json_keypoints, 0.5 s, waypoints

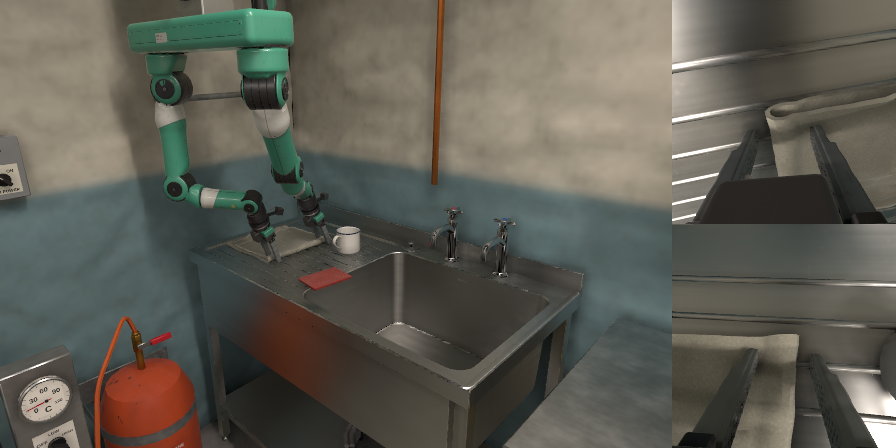R 448 3 914, 47 5 -88, -14 -98 -13, 49. L 210 38 914, 39 7 -92, 14 98 14, 49. Base. Camera -883 -1112 1552, 74 59 -32, 61 -79 -3
{"right": {"points": [391.8, -2.7, 1019.6, 452.8, 37.3, 918.2, 442.8, -30.7, 909.1]}, "left": {"points": [164.3, 29.0, 1024.0, 215.4, 71.6, 918.4, 205.5, 3.8, 908.9]}, "base": [0.0, 0.0, 0.000]}

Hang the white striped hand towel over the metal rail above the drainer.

{"right": {"points": [390.2, -4.1, 1015.5, 448.7, 21.7, 912.0, 443.0, -17.5, 906.7]}, "left": {"points": [163.9, 28.0, 1021.2, 211.3, 46.9, 912.0, 208.4, 26.8, 909.2]}, "base": [0.1, 0.0, 0.000]}
